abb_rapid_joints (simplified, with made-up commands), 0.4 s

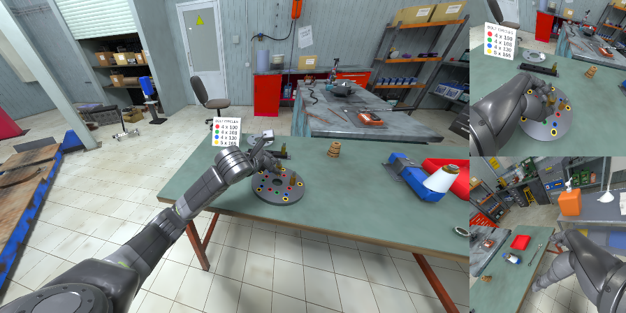R joints 88 119 -25 122 -79 82 -76, 298 -457 380, 73 41 -54, 39 -91 -15, 96, tips 15 -12 123, 21 106 124, 4 106 125, -13 107 122, -28 104 102. L joints 49 29 -27 123 23 -90 94, 556 130 118, 43 -60 -68, -81 -59 1, 13, tips 14 -32 124, 24 -61 126, 6 -60 125, -10 -43 56, -22 -41 51. Torso joints 203. Base. Head 29 29. Camera 139 42 465, 70 42 -58, 47 -88 -6
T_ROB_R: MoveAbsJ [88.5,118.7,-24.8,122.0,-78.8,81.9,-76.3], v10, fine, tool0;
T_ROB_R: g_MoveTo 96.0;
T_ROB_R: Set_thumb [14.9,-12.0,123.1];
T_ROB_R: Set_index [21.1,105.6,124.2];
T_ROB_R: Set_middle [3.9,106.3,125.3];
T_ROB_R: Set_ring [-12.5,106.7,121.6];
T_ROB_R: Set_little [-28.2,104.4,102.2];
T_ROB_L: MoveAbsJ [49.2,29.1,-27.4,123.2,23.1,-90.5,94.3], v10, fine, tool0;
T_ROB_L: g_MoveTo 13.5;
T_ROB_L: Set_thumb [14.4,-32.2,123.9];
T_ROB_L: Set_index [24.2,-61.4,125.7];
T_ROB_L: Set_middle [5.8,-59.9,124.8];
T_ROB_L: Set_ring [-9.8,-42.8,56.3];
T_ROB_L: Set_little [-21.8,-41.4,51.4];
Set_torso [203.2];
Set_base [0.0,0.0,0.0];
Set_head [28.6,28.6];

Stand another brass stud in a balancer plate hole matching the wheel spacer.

T_ROB_L: MoveAbsJ [40.8,29.6,-30.0,125.9,16.5,-86.3,97.1], v150, fine, tool0;
T_ROB_L: g_MoveTo 0.5;
T_ROB_L: Set_thumb [16.5,-45.8,119.9];
T_ROB_L: Set_index [22.8,-53.6,123.3];
T_ROB_L: Set_middle [5.6,-54.3,122.6];
T_ROB_L: Set_ring [-10.0,-42.2,55.8];
T_ROB_L: Set_little [-21.5,-41.4,51.4];
